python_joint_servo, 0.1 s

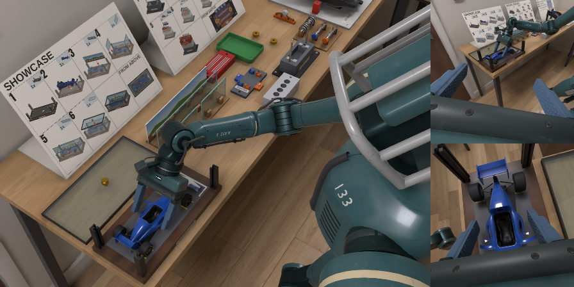R joints 41 23 -43 90 -118 72 -29, 525 -37 56, 21 58 -79, 94 -34 -1, 80. L joints -34 41 67 121 -47 89 -72, 267 365 282, 47 -84 -26, -87 -40 -30, 110. Torso joints 388. Base. Camera 207 585 1109, 16 -63 -76, -97 -23 -1
right.servo_j([0.714, 0.406, -0.757, 1.567, -2.054, 1.261, -0.512])
right.gripper.move(0.080)
left.servo_j([-0.593, 0.714, 1.164, 2.116, -0.818, 1.556, -1.257])
left.gripper.move(0.110)
torso.move(0.388)
base.move(0.000, 0.000, 0.000)

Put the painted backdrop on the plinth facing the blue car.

right.servo_j([0.769, 0.405, -0.718, 1.624, -2.035, 1.358, -0.453])
right.gripper.move(0.040)
